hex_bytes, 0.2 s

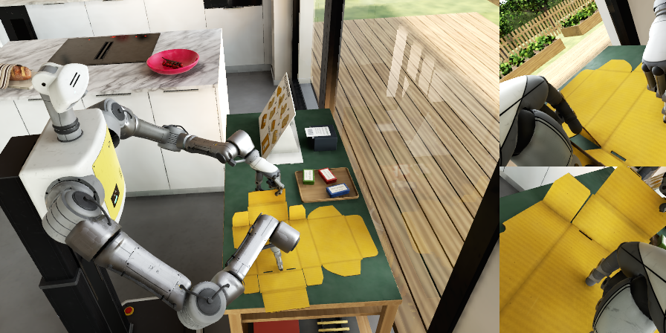R 35 1133 941, 1 100 2, -11 -2 99, 75, tips 8 -13 132, 16 109 135, 6 47 80, -11 44 72. L 26 1032 1144, 9 97 -21, -91 17 39, 24, tips 15 -22 123, 17 -79 124, 7 -47 81, -11 -44 71. Base. Camera 1967, -3 61 79, 100 5 0

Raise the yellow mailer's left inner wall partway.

7FE7FB8028008008006BD8008008008008008008008008008008008009B76F480C7787DE7E8C6C7FE7F37FC800800800800800800800800800800800800
